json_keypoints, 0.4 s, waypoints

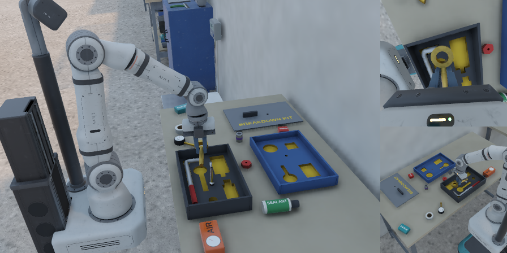R 400 73 105, 4 2 -100, 98 -18 4, 15. Base. Camera 255 -990 813, 9 86 -49, 99 -14 -7
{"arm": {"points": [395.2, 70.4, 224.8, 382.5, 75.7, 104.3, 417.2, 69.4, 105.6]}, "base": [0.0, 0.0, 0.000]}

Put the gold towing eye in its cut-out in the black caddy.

{"arm": {"points": [388.7, 25.1, 173.5, 375.6, 24.5, 53.5, 402.0, 24.2, 53.5]}}
